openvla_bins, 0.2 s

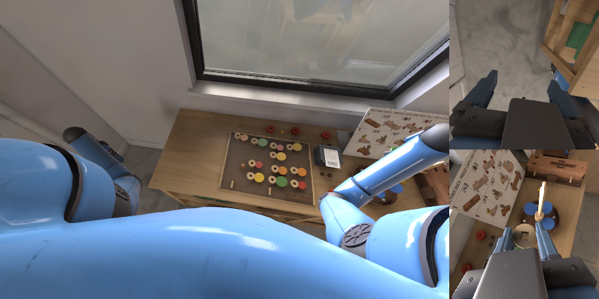R 699 12 548, 63 18 75, 29 84 -45, 42. L -605 51 806, 0 48 88, 99 13 -7, 94. Base. Camera 1650, 0 -48 -88

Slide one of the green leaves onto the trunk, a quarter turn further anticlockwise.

170 127 108 129 152 169 88 128 128 128 128 128 128 255 128 128 128
